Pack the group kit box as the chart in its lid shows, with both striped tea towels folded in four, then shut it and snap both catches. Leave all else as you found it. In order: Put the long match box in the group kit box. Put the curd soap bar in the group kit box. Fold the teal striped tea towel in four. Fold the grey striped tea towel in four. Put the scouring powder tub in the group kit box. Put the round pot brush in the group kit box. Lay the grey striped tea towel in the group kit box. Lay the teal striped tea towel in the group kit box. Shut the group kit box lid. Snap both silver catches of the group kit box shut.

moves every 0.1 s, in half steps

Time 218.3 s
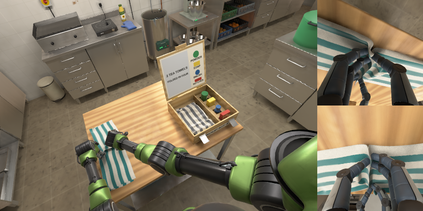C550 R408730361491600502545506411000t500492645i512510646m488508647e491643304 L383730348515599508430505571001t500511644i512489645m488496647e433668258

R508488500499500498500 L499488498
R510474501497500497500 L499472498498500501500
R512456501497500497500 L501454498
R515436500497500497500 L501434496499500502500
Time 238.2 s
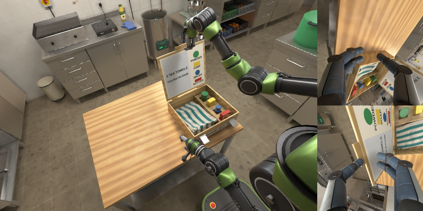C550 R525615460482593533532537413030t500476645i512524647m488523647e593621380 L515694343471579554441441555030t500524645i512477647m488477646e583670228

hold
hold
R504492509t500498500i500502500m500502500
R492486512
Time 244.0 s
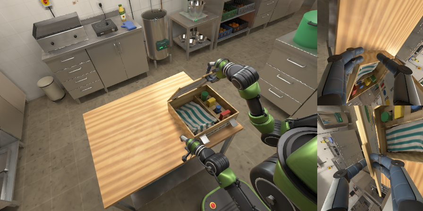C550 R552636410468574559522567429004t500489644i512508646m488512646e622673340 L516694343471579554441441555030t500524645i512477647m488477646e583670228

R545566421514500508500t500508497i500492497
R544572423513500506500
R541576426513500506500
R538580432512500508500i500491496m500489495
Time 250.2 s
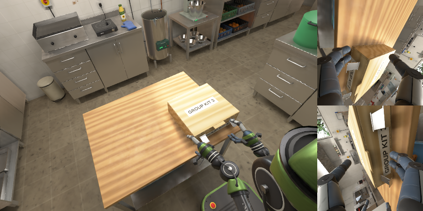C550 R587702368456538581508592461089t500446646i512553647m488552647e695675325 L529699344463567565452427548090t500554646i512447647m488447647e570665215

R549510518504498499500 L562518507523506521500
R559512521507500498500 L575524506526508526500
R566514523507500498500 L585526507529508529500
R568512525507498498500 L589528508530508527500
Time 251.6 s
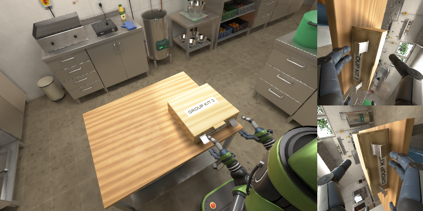C550 R605706375455534582510594466089t500446646i512553647m488552647e710667316 L552706346455534583478406527090t500554646i512447647m488447647e534671232

R499500502 L500500500
hold
hold
R500500500
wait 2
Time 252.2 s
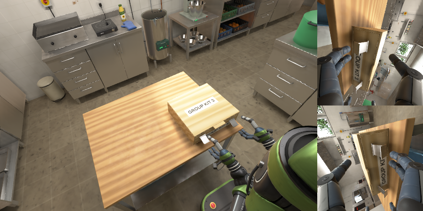C550 R605706375455534582510594466089t500446646i512553647m488552647e710667316 L552706346455534583478406527090t500554646i512447647m488447647e534671232

R498506506 L498506508
R494514515 L494512515
R488524528 L488524528
R485532539 L485532537
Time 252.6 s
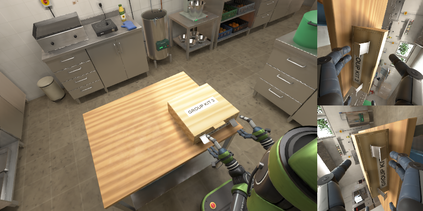C550 R604709379455534582510594466089t500446646i512553647m488552647e707668312 L551709350455534583478406527090t500554646i512447647m488447647e537672231

R483534545 L481534545
R480528548 L480528548
R481516547 L477516545
R480504542 L479502540
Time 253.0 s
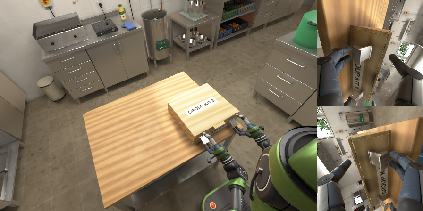C550 R600713387455534582510594466089t500446646i512553647m488552647e699672304 L547713358455534583478406527090t500554646i512447647m488447647e547675234

R485486531 L483486531
R488472520 L490472520
R493458509 L495458511
R497448503 L499448504
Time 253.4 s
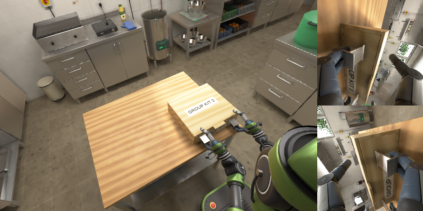C550 R598709390455535582510594466091t500446646i512553647m488554646e695673302 L546708361455534582478406527091t500554646i512447647m488445646e550675234

R499444502 L500444500m500502500
R499446502 L498446499
R498452506 L496452505
R496458507m500498501 L495460509
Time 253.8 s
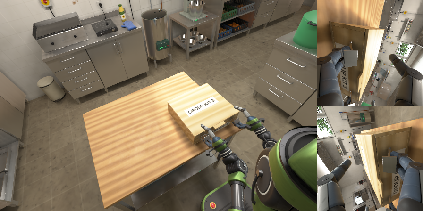C550 R598700391455535582510594466091t500446646i512554647m488555646e697672300 L545700362455534582478406527091t500554646i512446647m488446646e550674232

R494468513502500501500 L494470513m500503501
R492478514i500499500m500496500 L492478514
R491488516m500496500 L492486514i500501500
R492492514i500498500m500496500 L492492514
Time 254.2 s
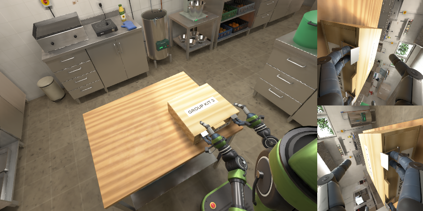C550 R597696393455534582510594467090t500446646i512554647m488553647e696672299 L544696364455534582478406527091t500554646i512447647m488446647e552675232

R495496511i500499500 L495496511m500503500
R496500507m500499500 L496500507m500502500
L497500503m500500499
hold
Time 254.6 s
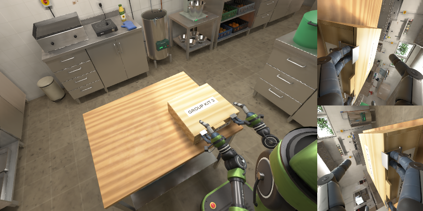C550 R596696394455535582510594466090t500446646i512554646m488554646e695672299 L543696365455534583478406527090t500554646i512447647m488447646e553675233

Rm500498501
hold
Lm500501501
hold
Ri500498500
R498502501m500497501 L500500500
R501500498 L503500497
R503498490 L507498490
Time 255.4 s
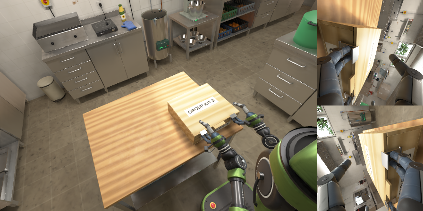C550 R596696394455535582510594466090t500446646i512553646m488553647e695672299 L544695365455534583478406527090t500554646i512447647m488447647e553675232

R507494481 L512494478
R513484468i500501500 L517482467m500499500
R518472459i500501500m500501500 L522470458
R522456452 L526456451
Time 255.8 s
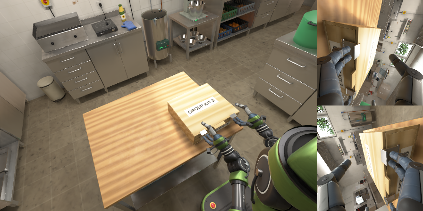C550 R598694390455534582510594467089t500446646i512553646m488551647e700670300 L546693360455534583478406527090t500554646i512447647m488447647e548673230

R525442449 L527440447
R527434449 L527432449
R526432453 L525432455
R521442462 L520442464
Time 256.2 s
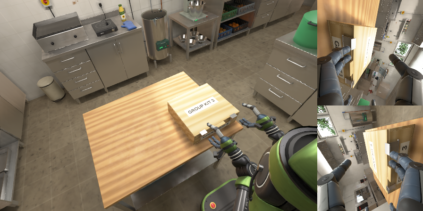C550 R603683381455534582510594467089t500446646i512553646m488552647e711665306 L551682352455534583478406527090t500554646i512447647m488447647e537669227

R514456473 L516456473
R509474484 L509472482
R505486491
hold
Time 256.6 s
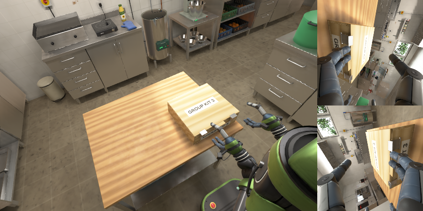C550 R605677377455534582510594467089t500446646i512553646m488552647e716663311 L553677348455534583478406527090t500554646i512447647m488447647e532668227

hold
hold
hold
hold
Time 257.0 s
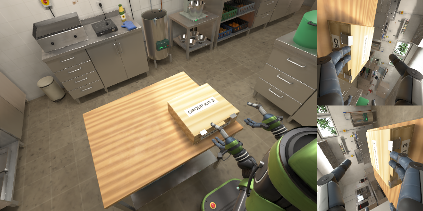C550 R605677377455534582510594467089t500446646i512553646m488552647e716663312 L553676348455534583478406527090t500554646i512447647m488447647e532668227

hold
hold
hold
hold
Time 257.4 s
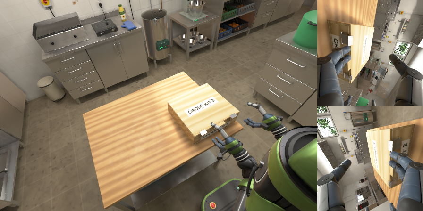C550 R605677377455534582510594467089t500446646i512553646m488552647e716663312 L553677348455534583478406527090t500554646i512447647m488447647e532668227

done
